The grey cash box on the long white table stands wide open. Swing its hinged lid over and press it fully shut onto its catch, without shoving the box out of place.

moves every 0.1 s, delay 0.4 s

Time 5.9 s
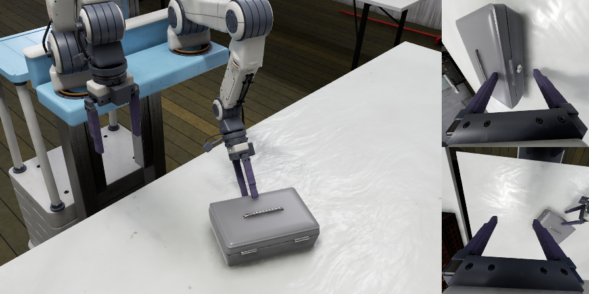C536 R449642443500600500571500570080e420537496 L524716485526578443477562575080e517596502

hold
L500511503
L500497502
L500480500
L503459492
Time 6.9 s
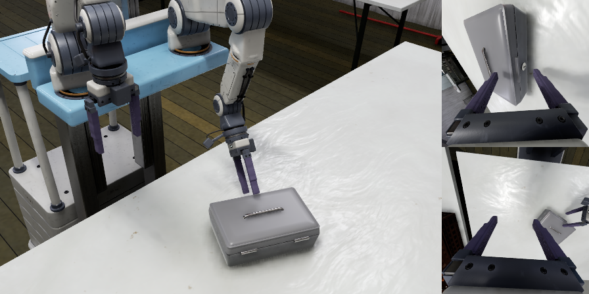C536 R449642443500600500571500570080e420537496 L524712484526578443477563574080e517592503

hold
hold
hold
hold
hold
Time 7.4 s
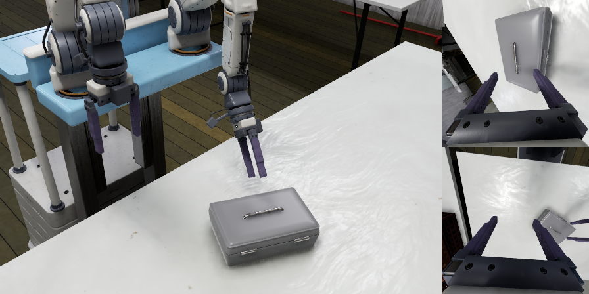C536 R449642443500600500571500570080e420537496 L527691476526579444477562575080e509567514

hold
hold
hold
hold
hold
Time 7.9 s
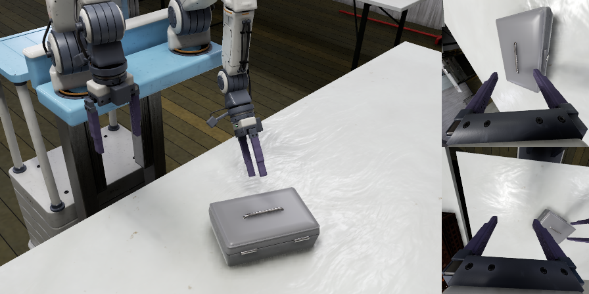C536 R449642443500600500571500570080e420537496 L527690476526579444477562575080e509566514

hold
hold
hold
hold
hold
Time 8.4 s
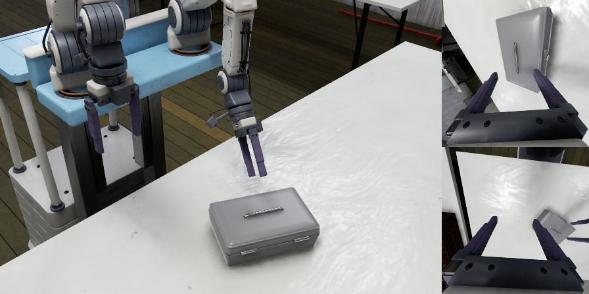C536 R449642443500600500571500570080e420537496 L527690476526579444477562575080e509567514

hold
hold
hold
hold
hold
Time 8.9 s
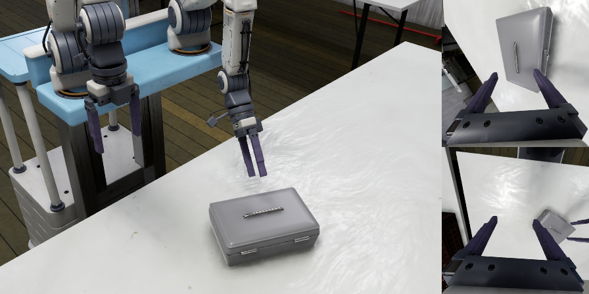C536 R449642443500600500571500570080e420537496 L527690476526579444477562575080e509567514

done
